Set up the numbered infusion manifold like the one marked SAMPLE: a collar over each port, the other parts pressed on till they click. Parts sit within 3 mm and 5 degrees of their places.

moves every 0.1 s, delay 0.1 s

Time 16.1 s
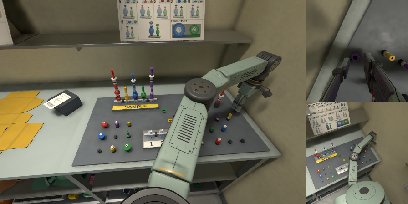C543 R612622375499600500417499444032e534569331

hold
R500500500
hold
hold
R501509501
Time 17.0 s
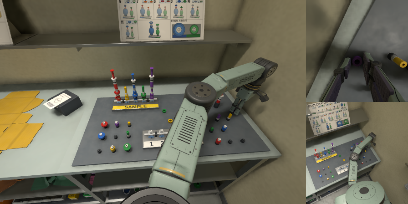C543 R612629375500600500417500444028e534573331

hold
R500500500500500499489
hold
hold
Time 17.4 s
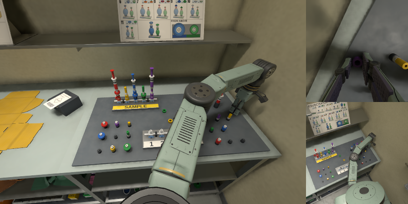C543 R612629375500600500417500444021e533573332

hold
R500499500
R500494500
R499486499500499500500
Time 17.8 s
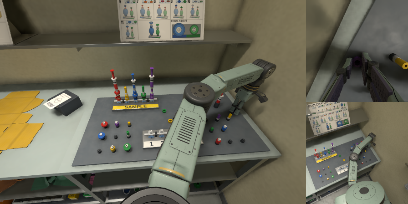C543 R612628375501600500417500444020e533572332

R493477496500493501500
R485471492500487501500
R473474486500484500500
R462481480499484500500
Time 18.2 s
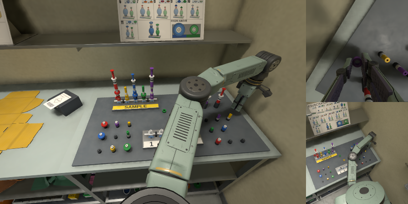C543 R606617372500600501427501431020e524566334

R456488477499484500500
R454493476499483500500
R454495475499483500500
R454496475498484501500
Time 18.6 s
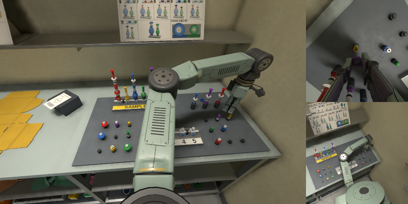C543 R584612360501600501449502414020e499562338

R453496475498484501500
R453496475499484501500
R454495476499484500500
R453496475499483500500
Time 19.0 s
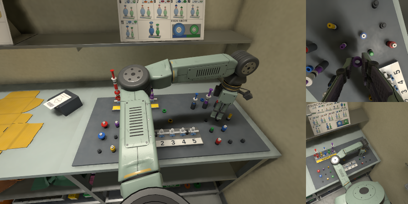C543 R566611351500600501468501405020e477559335

R455496476498484500500
R457498477499484501500
R463500480499484501500
R470502484499484501500
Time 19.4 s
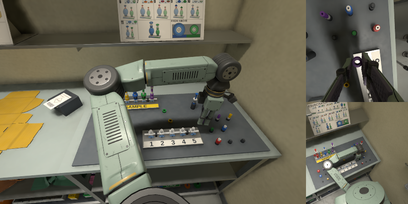C543 R548610341500600501492501400020e459556327

R481504490499487500500
R490505495499491500500
R495505497499495500500
R499504499
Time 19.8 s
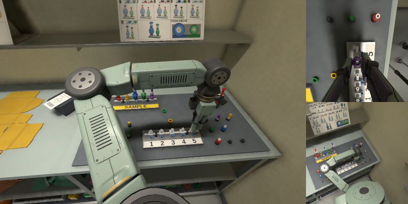C543 R542612338500600500507500400020e453556324

hold
hold
hold
R500503501
R500507501
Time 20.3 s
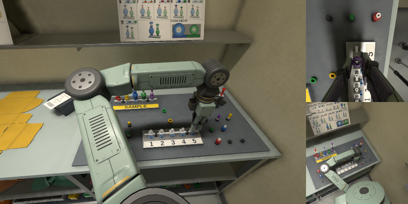C543 R542612338500600500507500400020e453556324

R500511501
R500512500
R500511500
R500508500
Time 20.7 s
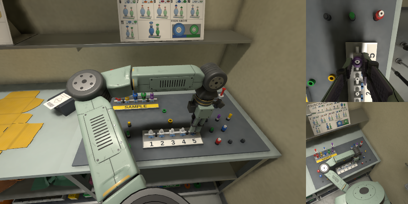C543 R542617338500600500507500400020e453558325

R500505500
hold
hold
R500500500500500500510
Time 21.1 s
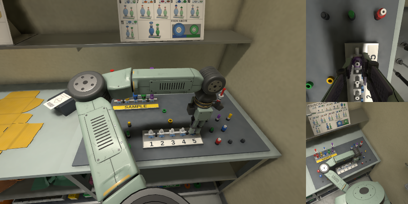C543 R542619339500600500507500400020e453559325

hold
hold
hold
R500499500
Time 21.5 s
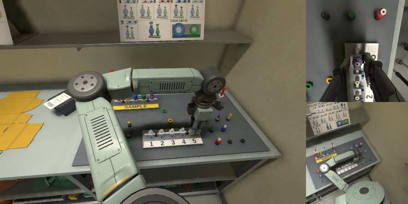C543 R542619338500600500507500400030e453559325

R500491500
R501483502
R503476511e506493501
R505474523e511494504
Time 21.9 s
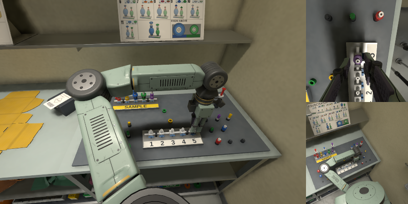C543 R543612340500600500507500400030e454557325

R508475536500501500500
R510479545
R511482550501501500500
R511484550501501501500
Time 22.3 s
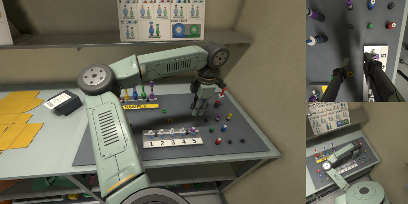C543 R547602359500600499506499400030e462554328

R512484551501501501500
R513484552501501500500
R514484551501502500500
R516484550
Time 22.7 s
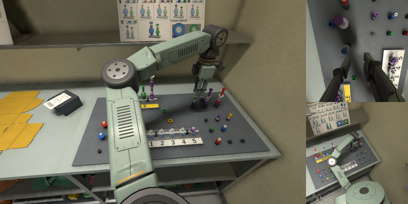C543 R553594383500600499503499400030e479553333

R523485545
R529487539502501500500
R532493527
R531501517502501500500
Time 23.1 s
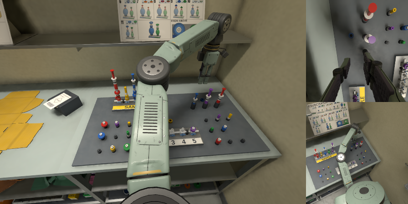C543 R564590397500600499502499400030e503553335

R525520510
R520538508501501500500
R513549506501501500500
R508550503501502500500
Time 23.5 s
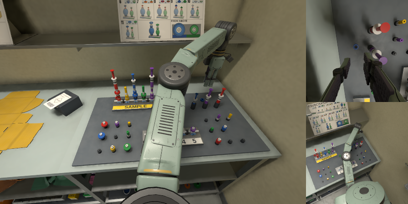C543 R572604400500600500501500400030e512560336

R503542501
R502534501
R501525501
R500519500500501500500
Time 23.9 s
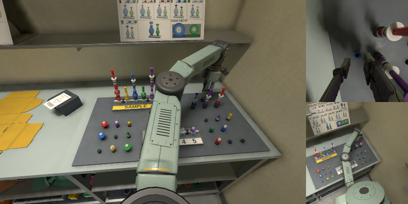C543 R574620401500600500499500400030e510567338

R500511500
R500505500
hold
hold
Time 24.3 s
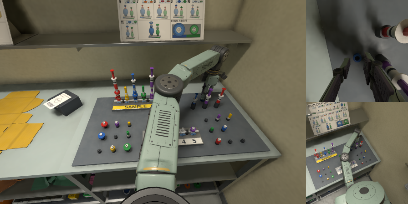C543 R573622401500600500498500400030e509569338

hold
R500508499
R500516499500500500497
R500516500
R500511500
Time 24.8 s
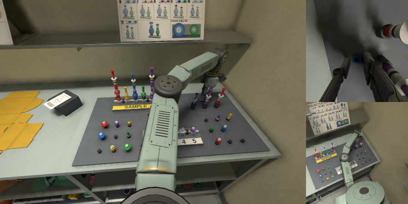C543 R573627400500600500498500400027e508571338

R500505500
hold
R500500500500500499490
hold
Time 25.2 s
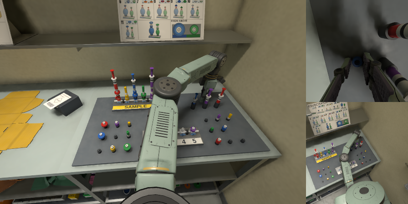C543 R573629401500600500498500400027e508572339

R500500500500500500500
hold
R500499500
R500494500500500500496
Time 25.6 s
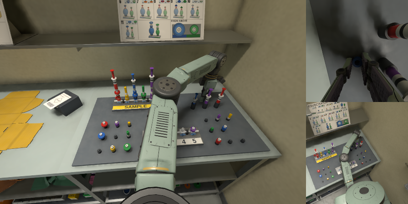C543 R573629400500600500498500400020e508572339

R499486500
R492476501
R482470503500499500500
R467473506
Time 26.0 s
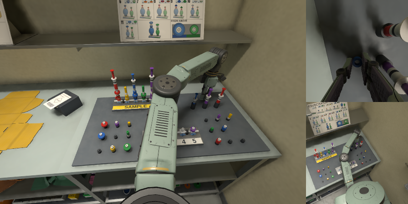C543 R571621401500600500499500400020e505567338

R453482506500499500500
R445491502499498500500
R447496494
R452496479
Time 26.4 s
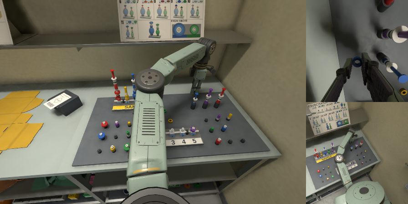C543 R551614402500600500501500400020e485564337

R461495465500499500500
R469495454500498501500
R477496448
R482497446498499500500
